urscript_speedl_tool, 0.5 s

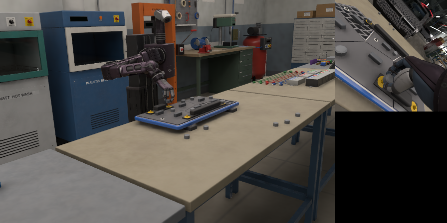R -9 386 1659, 0 100 0, 76 0 -65, 18, tips 13 24 104, 20 54 106, 5 54 106, -8 34 52, -18 33 47. Base. Camera 468, -1 26 97, 100 3 0

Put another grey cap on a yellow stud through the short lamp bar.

speedl(in_tool([0.000, -0.001, 0.037, 0.00, 0.00, 0.00]), a=5)
rq_move(244)
set_thumb([0.000, 0.000, 0.000])
set_index([0.000, 0.000, 0.000])
set_middle([0.000, 0.000, 0.000])
set_ring([0.000, 0.000, 0.000])
set_little([0.000, 0.000, 0.000])
set_base([0.000, 0.000, 0.000])
